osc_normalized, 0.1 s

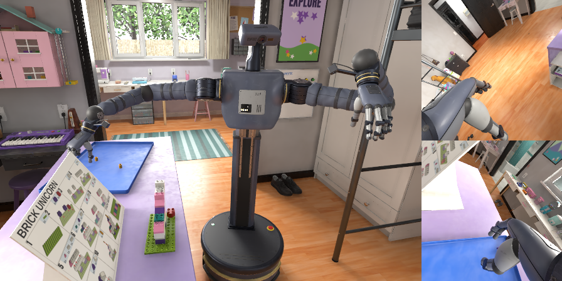R 373 -731 130, 0 1 -100, 87 -50 0, 51, tips 15 14 124, 24 79 125, 7 80 125, -10 40 66, -22 39 60. L 525 308 373, 0 0 -100, -100 0 0, 96, tips 15 12 123, 21 -106 124, 4 -106 125, -13 -107 122, -28 -104 102. Base. Camera 1285 -90 614, -93 -8 -36, -9 100 0

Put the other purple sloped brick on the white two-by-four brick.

[0.002, -0.087, -0.024, -0.007, -0.001, -0.128, -0.05, 0.000, 0.000, 0.000, 0.000, 0.000, 0.000, 0.000, 0.000, 0.000, 0.000, 0.000, 0.000, 0.000, 0.000, 0.000, 0.000, 0.000, 0.000, 0.000, 0.000, 0.000, -1.00, 0.000, 0.000, 0.000, 0.000, 0.000, 0.000, 0.000, 0.000, 0.000, 0.000, 0.000, 0.000, 0.000, 0.000, 0.000, 0.000, 0.000, 0.000]
